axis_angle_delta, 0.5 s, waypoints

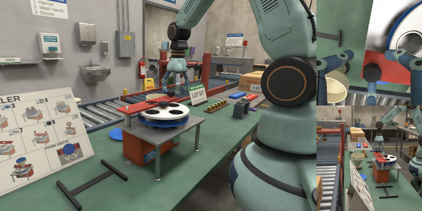R 375 -213 243, 0 0 -100, 56 83 0, 67, tips 0 -39 147, 34 19 147, -38 29 148. Base. Camera 101 548 426, 41 -86 -30, -90 -44 2

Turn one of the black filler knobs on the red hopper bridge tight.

position: 1.9 0.0 -0.1; rotation: -0.55 -0.17 -0.82 0.2; gripper: 6.3; thumb: 0.0 0.0 0.0; index: 0.0 0.0 0.0; middle: 0.4 -1.0 -0.1
base: 0.0 0.0 0.0
